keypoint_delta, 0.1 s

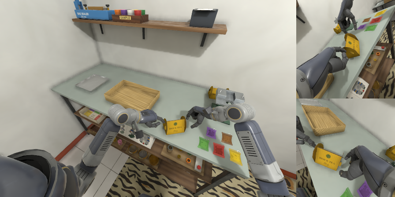R 229 487 359, -34 94 -5, -15 0 99, 26, tips 15 19 125, 15 76 126, 6 44 74, -10 40 66, -22 39 59. L 25 506 343, 18 98 11, -84 21 -51, 0, tips 32 -78 94, 29 -110 121, 5 -40 64, -10 -38 59, -22 -37 55. Base. Camera 1370, 0 66 75, 100 0 0

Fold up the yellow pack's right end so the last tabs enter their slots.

R517485497504500469495500528t500479500i500520500m500500500r500500500l500500500 L485485493501499499500499499t500500500i500500500m500500500r500500499l500500500 B500500500
